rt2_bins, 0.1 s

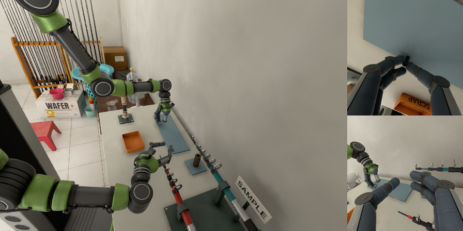R 528 47 199, 59 80 -8, 79 -59 -14, 19, tips 0 -19 146, 12 17 146, -12 17 146. L 481 412 39, -27 2 -96, 63 -75 -19, 0, tips 0 10 145, 12 -9 147, -12 -4 145. Base. Camera 512 -446 747, 5 79 -61, 100 0 9

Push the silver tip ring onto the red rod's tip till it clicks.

0 121 131 130 123 133 133 217 128 128 128 128 128 128 128 128 128 128 126 134 130 125 123 255 128 128 128 128 128 128 128 128 128 128 128 128
